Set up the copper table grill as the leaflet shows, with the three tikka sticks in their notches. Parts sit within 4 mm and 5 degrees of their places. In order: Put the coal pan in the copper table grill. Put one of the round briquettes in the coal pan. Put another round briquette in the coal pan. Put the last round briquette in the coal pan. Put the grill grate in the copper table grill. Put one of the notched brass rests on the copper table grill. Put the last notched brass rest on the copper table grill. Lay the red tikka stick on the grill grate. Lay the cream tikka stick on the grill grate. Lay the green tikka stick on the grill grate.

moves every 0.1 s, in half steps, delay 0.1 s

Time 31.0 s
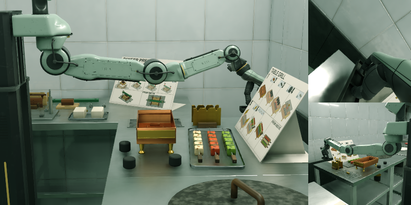C513 R615612704502598479600498498035t519519648i520592650m508554575r486552567e500573699

R499454501e501460501
R500464500e499466501
R500466500e500466500
R499464499e500466500
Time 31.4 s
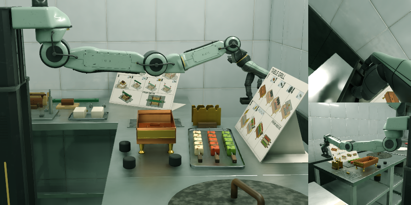C513 R615603705502598479600498498035t519519648i520592650m508554575r486552567e501564699

R499460499e500462500
R500456500e499458501
R500462500e500462500
R499464501e499466501
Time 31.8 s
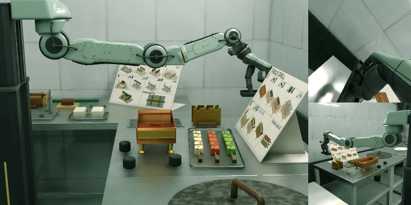C513 R615594704502598479600498498035t519519648i520592650m508554575r486552567e501556699

R499464501e499464501
R500458500e500458500
R499460499e500460500
R499458499e500460500
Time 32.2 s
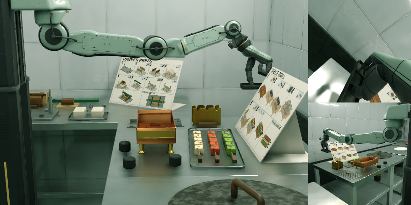C513 R615586705502598479600498498035t519519648i520592650m508554575r486552567e501548699

R500456500e500458500
R500458500e500460500
R499460501e500462500
R499460501e500462500
